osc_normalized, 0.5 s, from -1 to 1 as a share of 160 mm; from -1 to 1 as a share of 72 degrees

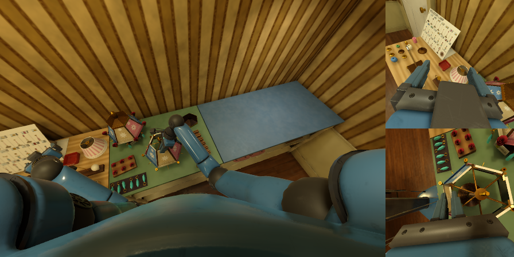R 406 153 242, -24 46 -86, 96 26 -13, 13. L 349 648 386, 47 76 -46, 85 -52 1, 94. Base. Camera 100 -4 934, 54 -3 -84, -6 -100 0

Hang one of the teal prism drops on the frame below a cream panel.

[0.043, 0.009, 0.086, 0.000, -0.003, -0.003, 0.73, -0.012, -0.033, -0.107, -0.038, 0.058, -0.014, -1.00, 0.000, 0.000, 0.000]
